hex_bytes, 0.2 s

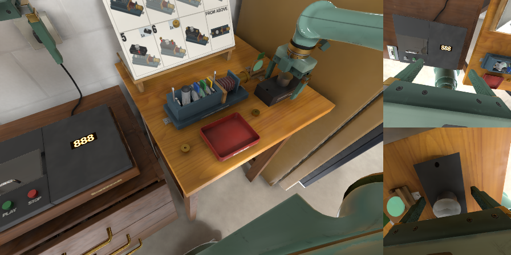R 309 418 483, -1 100 0, 50 1 -87, 110. L -301 188 271, 0 100 0, 89 0 45, 110. Base. Camera 453, 0 81 58, 100 0 0

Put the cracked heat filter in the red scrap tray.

8027F9795800800800009800800800800800800000800800800
